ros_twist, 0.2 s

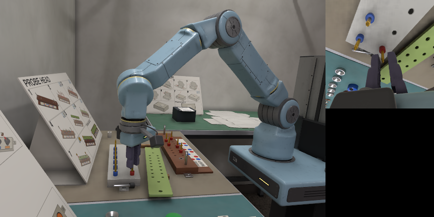R 626 164 59, 0 -1 -100, -71 -70 1, 13. Base. Camera 680 713 306, -22 -96 -17, -97 22 7

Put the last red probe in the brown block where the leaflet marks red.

twist: {linear: {x: -0.005, y: -0.001, z: -0.046}, angular: {x: 0.00, y: 0.00, z: 0.00}}
gripper: {position: 0.013}
cmd_vel: {linear: {x: 0.000, y: 0.000}, angular: {z: 0.00}}
